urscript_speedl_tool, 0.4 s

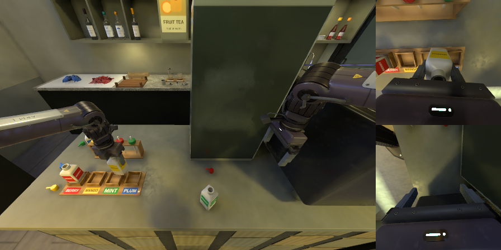R 339 385 321, 0 100 0, 3 0 100, 110. L -343 517 359, 1 100 0, 99 -1 -12, 54. Base. Camera 647, 0 63 78, 100 0 0

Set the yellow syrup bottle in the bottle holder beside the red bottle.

speedl(in_tool([0.001, 0.000, 0.000, 0.00, 0.00, 0.00]), a=5) # right
rq_move(0) # right
speedl(in_tool([-0.073, -0.222, 0.010, 0.00, 0.00, -0.20]), a=5) # left
rq_move(145) # left
set_base([0.000, 0.000, 0.000])
